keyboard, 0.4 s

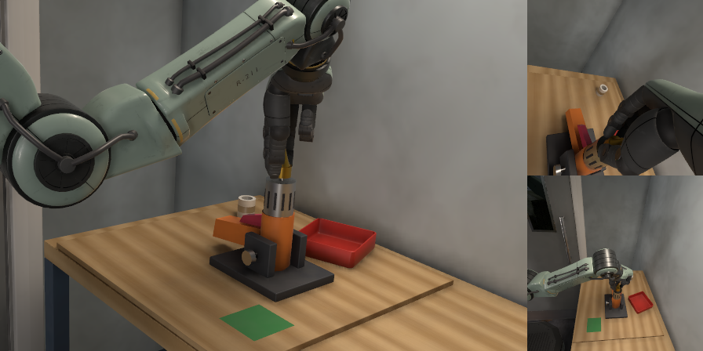R 42 266 959, 0 100 0, 1 0 100, 13, tips 26 40 148, 31 69 149, 7 75 150, -14 51 68. Camera 450, 2 29 96, 100 -8 0

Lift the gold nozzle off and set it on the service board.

> d1 r2 s1 q29 x13 index -1 -3 -2 middle 0 -1 0
